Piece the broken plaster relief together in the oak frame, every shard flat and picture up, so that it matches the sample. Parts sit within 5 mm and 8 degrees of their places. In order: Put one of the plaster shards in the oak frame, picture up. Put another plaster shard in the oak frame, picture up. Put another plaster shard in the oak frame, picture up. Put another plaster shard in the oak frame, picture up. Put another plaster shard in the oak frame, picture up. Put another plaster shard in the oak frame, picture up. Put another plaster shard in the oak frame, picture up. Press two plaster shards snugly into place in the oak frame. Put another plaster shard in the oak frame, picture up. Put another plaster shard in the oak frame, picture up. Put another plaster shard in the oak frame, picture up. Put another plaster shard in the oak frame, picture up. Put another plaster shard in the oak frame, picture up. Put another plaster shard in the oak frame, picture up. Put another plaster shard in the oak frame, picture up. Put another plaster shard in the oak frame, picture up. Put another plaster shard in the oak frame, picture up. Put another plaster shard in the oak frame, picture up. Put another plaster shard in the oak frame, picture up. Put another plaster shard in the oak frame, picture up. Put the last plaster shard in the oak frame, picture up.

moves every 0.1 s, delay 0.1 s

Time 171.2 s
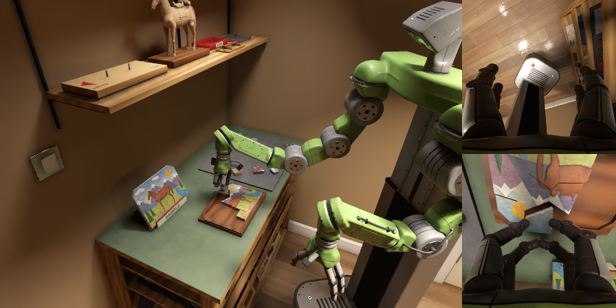C531 R495701511495600502471500404030t519478647i518524647m482506641r482494641e572658500 L572693389500600500437500578126t518574647i518426647m482426647r482574647e644657397

R502502500
hold
R501500500
hold
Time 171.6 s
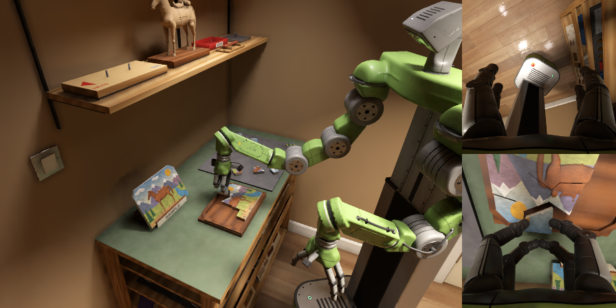C531 R495702511495600502471500404030t519478647i518524647m482506641r482494641e572659500 L572693389500600500437500578126t518574647i518426647m482426647r482574647e644657397

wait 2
R502500500500501500500
R503502501
R502505501
R502506500
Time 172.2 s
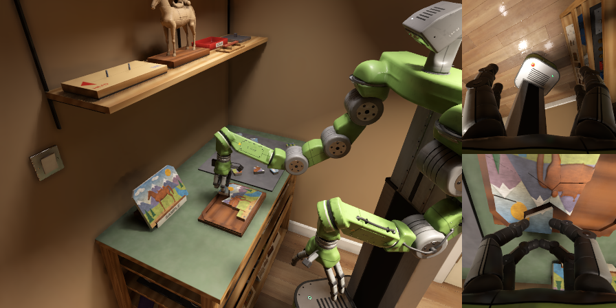C531 R495703511495600502470500404030t519478647i518524647m482506641r482494641e573659501 L572693389500600500437500578126t518574647i518426647m482426647r482574647e644657397

R503505499
R504503499
R504501499
R502500499
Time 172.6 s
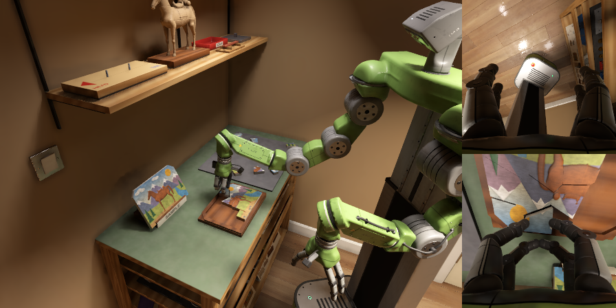C531 R496705511495600502470500404030t519478647i518524647m482506641r482494641e574660500 L572693389500600500437500578126t518574647i518426647m482426647r482574647e644657397

R501501499
R501503500
R502503503
R502502505
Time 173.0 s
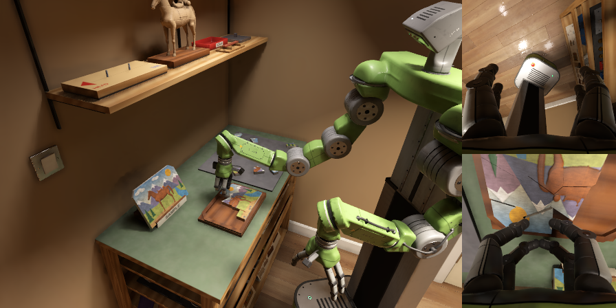C531 R496706511495600502470500404030t519478647i518524647m482506641r482494641e574661500 L572693389500600500437500578126t518574647i518426647m482426647r482574647e644657397

R502501505
hold
R501500502
hold
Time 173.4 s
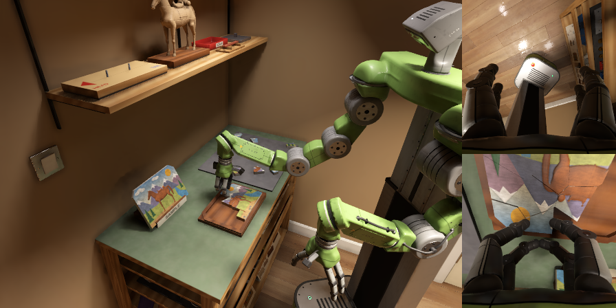C531 R496707512495600502470500404030t519479646i518525647m482506641r482494641e575661501 L572693389500600500437500578126t518574647i518426647m482426647r482574647e644657397

hold
R502499501500500500500
hold
Rt500518493m500492496r500508496
R501499501t500511496i500479492m500501500r500499500
R501498501t500496499i500498497m500518504r500482504
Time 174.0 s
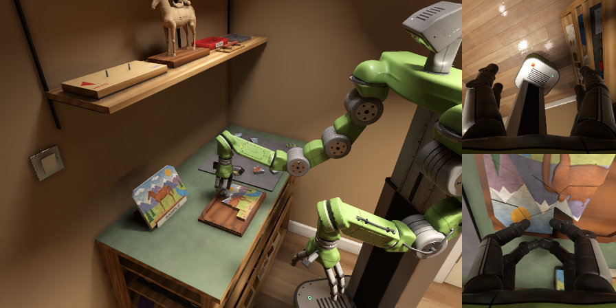C531 R497707512495600501470500404030t519479646i518525647m482506641r482494641e575661501 L572693389500600500437500578126t518574647i518426647m482426647r482574647e644657397

R501497501t500485500i500511499m500530505r500470505
R501497501t500483500i500513499m500529504r500472504
R501496500t500487501i500514500r500482502
R501494500i500506500
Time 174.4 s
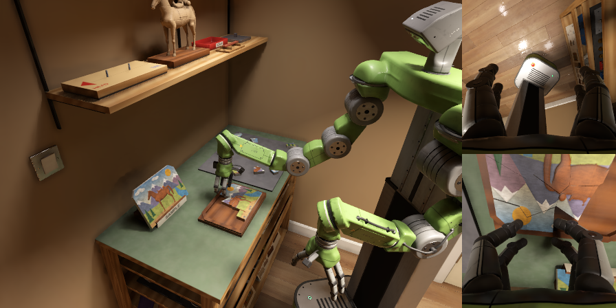C531 R497706513495600501470500405056t519463646i518536646m482534646r482466646e574661501 L572693389500600500437500578126t518574647i518426647m482426647r482574647e644657397

R502489501500499500500
R503486505500497500500
R507485520500492500500r500499500
R512487535500485500500t500501500
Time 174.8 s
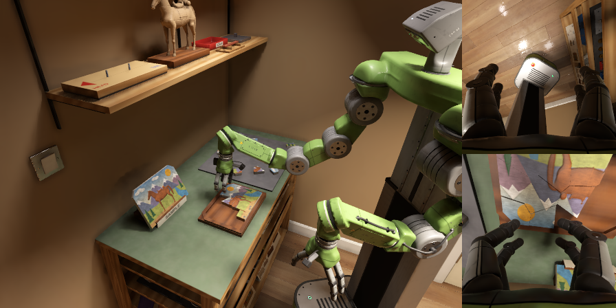C531 R498701516494600501476500403060t519462647i518538646m482537646r482463647e574659503 L572693389500600500437500578126t518574647i518426647m482426647r482574647e644657397

R516492547500480500500
R517497552500477500500
R518500553500476499500
R517500552501477500500
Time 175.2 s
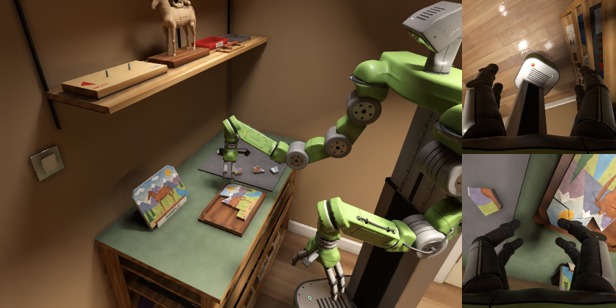C531 R504699538495600499508499400059t519463647i518538646m482537646r482463646e577658512 L572693389500600500437500578126t518574647i518426647m482426647r482574647e644657397

R515502546501480500500
R513505538501483500500
R509510526501488500500
R506513514501493500500
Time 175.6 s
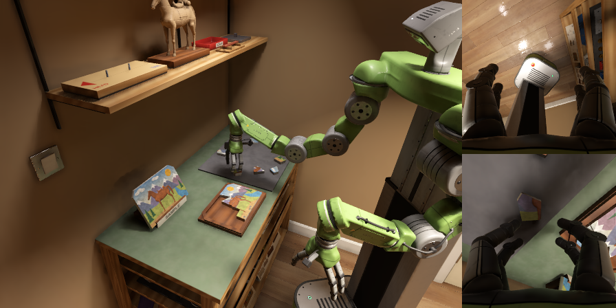C531 R509702555495600498533500406059t519463647i518538646m482537646r482463646e578656519 L572693389500600500437500578126t518574647i518426647m482426647r482574647e644657397

R504511505
R502506501
R501503499
R501502499
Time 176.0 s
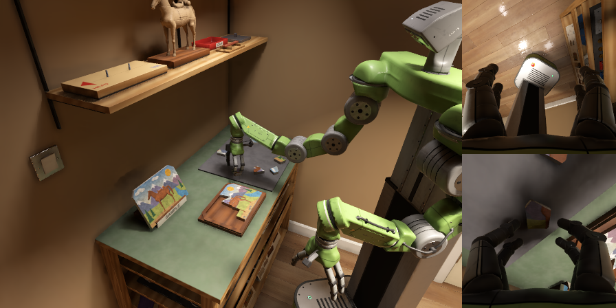C531 R510706556495600498535500406059t519463647i518538646m482537646r482463646e579657520 L572693389500600500437500578126t518574647i518426647m482426647r482574647e644657397

R501501499
R501501499
hold
hold
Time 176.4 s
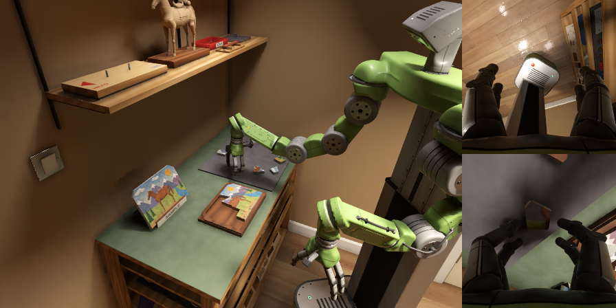C531 R510707556495600498535500406059t519463647i518538646m482537646r482463646e579658520 L572693389500600500437500578126t518574647i518426647m482426647r482574647e644657397

hold
R501503499500499500500t500506500i500495500m500495500r500506500
R501507499t500511500i500489500m500489500r500511500
R501507499500499500500t500512500i500488500m500488500r500512500
R501505500t500512500i500488500m500488500r500512500
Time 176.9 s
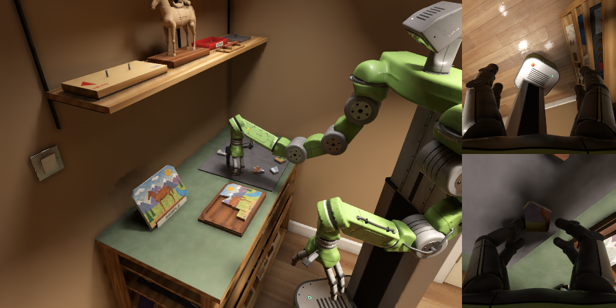C531 R510709556495600498536500407041t519472647i518529646m482529646r482471647e579658519 L572693389500600500437500578126t518574647i518426647m482426647r482574647e644657397

R501502500t500512500i500488500m500489500r500512500
Rt500505500i500490500m500490500r500510500
Rt500506500i500495500m500496500r500505500
Rt500501499i500500499m500496500r500503500
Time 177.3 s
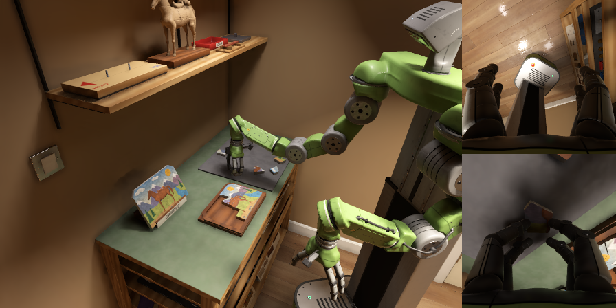C531 R510710556495600498536500407027t519479648i518522647m482518646r482483647e579658520 L572693389500600500437500578126t518574647i518426647m482426647r482574647e644657397

Rt500509497i500489496m500493497r500508497
Rt500516494i500479492m500483493r500518492
Rt500521491i500471488m500477489r500524488
Rm500483492r500518491
R502500499r500511494
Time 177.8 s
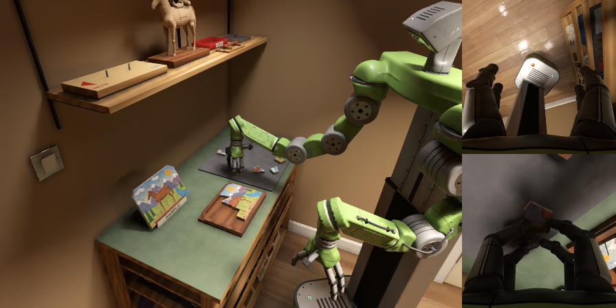C531 R510710556495600498536500407027t519480647i518523647m482506642r482495641e579658520 L572693389500600500437500578126t518574647i518426647m482426647r482574647e644657397

R502493499
R501485497500498500500
R501475487500489501500
R502471474500478500500
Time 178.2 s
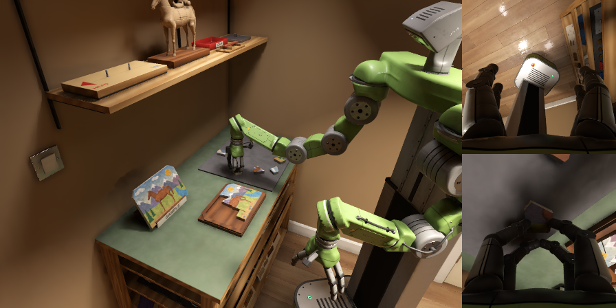C531 R510706555495600498539500408027t519480647i518523647m482506642r482495641e579657519 L572693389500600500437500578126t518574647i518426647m482426647r482574647e644657397

R502479462500467500500
R501491455500461500500
R501498452500458499500
R501499452500458499500
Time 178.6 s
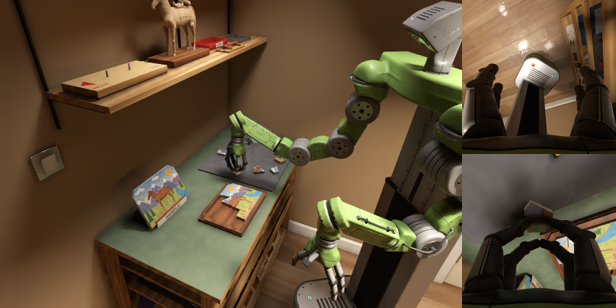C531 R510699539496600496578501437027t519480647i518523647m482506642r482495641e581657511 L572693389500600500437500578126t518574647i518426647m482426647r482574647e644657397

R502500452499458500500
R502500452499458500500
R502499452500458500500
R501498453500458500500
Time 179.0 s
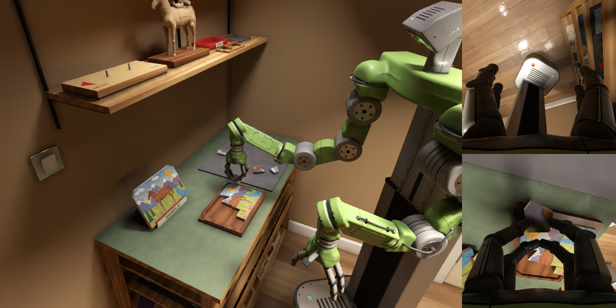C531 R511699518499600495600500495027t519480647i518523647m482506642r482495641e584656503 L572693389500600500437500578126t518574647i518426647m482426647r482574647e644657397

R501499453499459500500
R501499453499459500500
R502500453500459500500
R502499454500459500500
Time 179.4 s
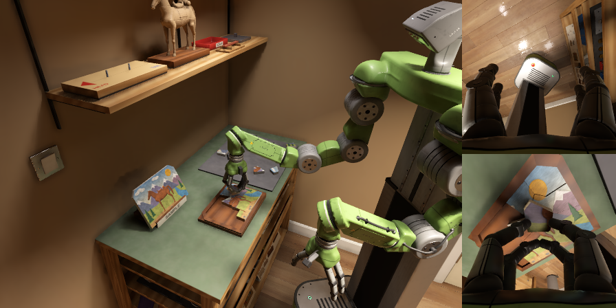C531 R511699498502600496584500554027t519480647i518523647m482506642r482495641e585654495 L572693389500600500437500578126t518574647i518426647m482426647r482574647e644657397

R502499459500463500500
R501499465499469500500
R501500473499476500500
R501501480499483500500
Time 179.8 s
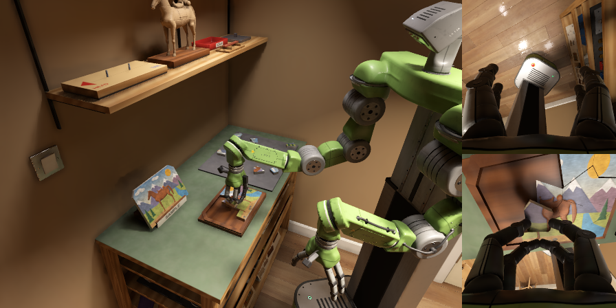C531 R512699482505600498547500588027t519480647i518523647m482506642r482495641e584652490 L572693389500600500437500578126t518574647i518426647m482426647r482574647e644657397

R501501488500490500500
R502502494500495500500
R501503498
R501503500
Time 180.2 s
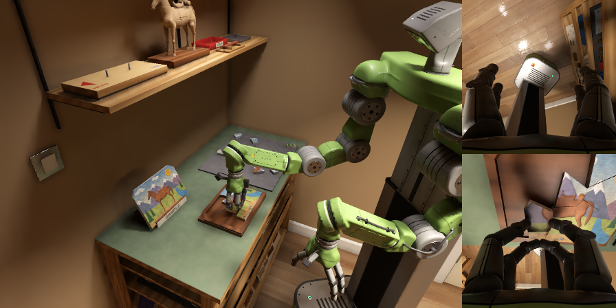C531 R512700477505600498534500594027t519480647i518523647m482506642r482495641e584652488 L572693389500600500437500578126t518574647i518426647m482426647r482574647e644657397

R501502501
R501502500
hold
R501500500
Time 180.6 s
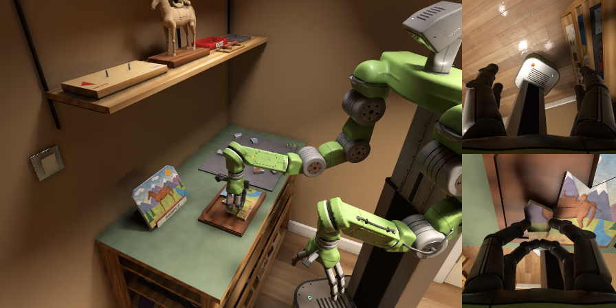C531 R512702477505600498534500594027t519480647i518523647m482506642r482495641e584653488 L572693389500600500437500578126t518574647i518426647m482426647r482574647e644657397

hold
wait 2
R501500501500501500500
R501502502500502500500
R501505502
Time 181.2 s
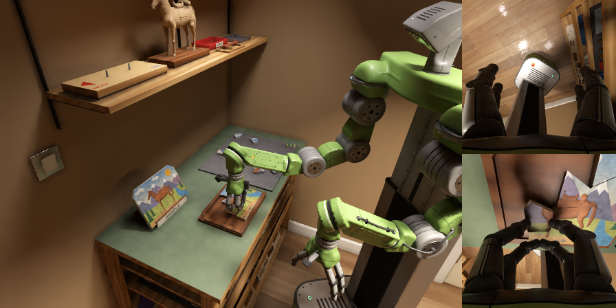C531 R512702477505600498536500593027t519480647i518523647m482506642r482495641e584653489 L572693389500600500437500578126t518574647i518426647m482426647r482574647e644657397

R501506501
R501507500
R501507500
R502505500
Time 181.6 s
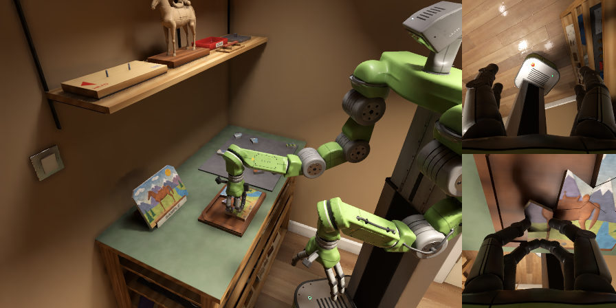C531 R512706478505600498536500593027t519480647i518523647m482506642r482495641e584655489 L572693389500600500437500578126t518574647i518426647m482426647r482574647e644657397

R504503501
R505502501
R504501501
hold
